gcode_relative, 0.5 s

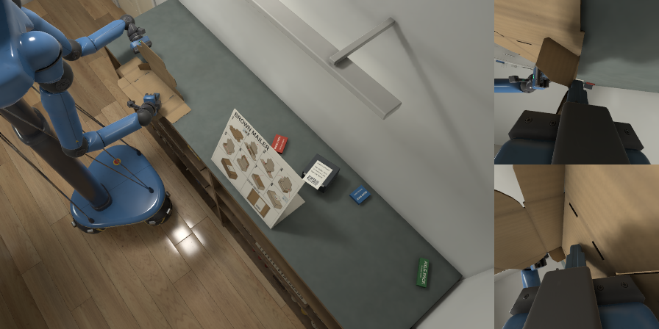R 416 -50 14, 59 66 -46, -31 -34 -89, 0. L 495 104 60, -4 -86 -51, 100 1 -8, 0. Base. Camera 80 -1269 1574, 26 37 -89, 79 -61 -2

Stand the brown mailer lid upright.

T1 G91 G1 X0.0 Y0.0 Z0.0 A0.0 B0.0 C0.0 S0.3
T2 G91 G1 X-9.6 Y0.1 Z-4.3 A1.7 B-4.7 C-1.4 S0.3
